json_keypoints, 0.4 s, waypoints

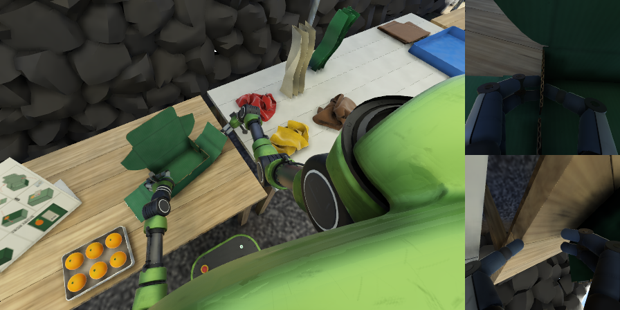R 671 -284 818, 24 68 -70, -60 66 44, 54, tips 0 -36 133, 12 34 134, -12 34 134. L 574 112 842, 81 24 -54, 27 -96 -2, 0, tips 0 7 128, 12 -10 132, -12 -9 130. Base. Head -29 60. Camera 89 -33 1669, 44 -24 -87, -48 -88 0
{"right": {"points": [642.2, -365.6, 901.4, 692.8, -308.6, 801.6, 648.4, -259.7, 834.2], "thumb": [0.0, -36.5, 133.0], "index": [11.5, 34.3, 133.7], "middle": [-11.5, 34.3, 134.0]}, "left": {"points": [477.4, 83.2, 906.3, 577.1, 102.8, 841.7, 571.6, 122.0, 842.2], "thumb": [0.0, 7.0, 128.4], "index": [11.5, -9.8, 131.6], "middle": [-11.5, -8.9, 130.3]}, "base": [0.0, 0.0, 0.000], "head": [-0.500, 1.052]}

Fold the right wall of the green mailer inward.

{"right": {"points": [642.0, -334.4, 916.6, 681.9, -267.4, 818.4, 640.0, -223.1, 858.8], "thumb": [0.0, -35.1, 133.7], "index": [11.5, 34.0, 133.5], "middle": [-11.5, 33.8, 134.0]}, "left": {"points": [475.5, 80.9, 900.1, 576.3, 101.0, 837.4, 570.8, 120.2, 837.9], "thumb": [0.0, -11.4, 113.1], "index": [11.5, 6.1, 122.3], "middle": [-11.5, 6.3, 121.2]}, "base": [-0.1, -0.4, -0.002]}
